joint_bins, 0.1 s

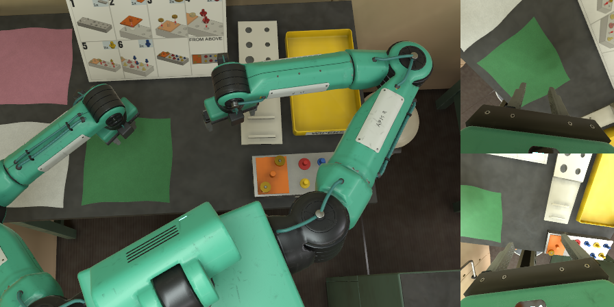R joints 76 56 -78 135 -95 96 -101, 403 -213 1092, 0 0 -100, -1 -100 0, 100. L joints 60 25 -72 109 65 -101 102, 500 49 999, 0 0 -100, 43 -90 0, 47. Torso joints 759. Base. Camera 42 -64 2221, 24 -10 -97, -38 -93 0

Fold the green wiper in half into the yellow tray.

126 122 127 121 125 127 132 162 127 131 126 133 128 129 121 125 128 128 128 128
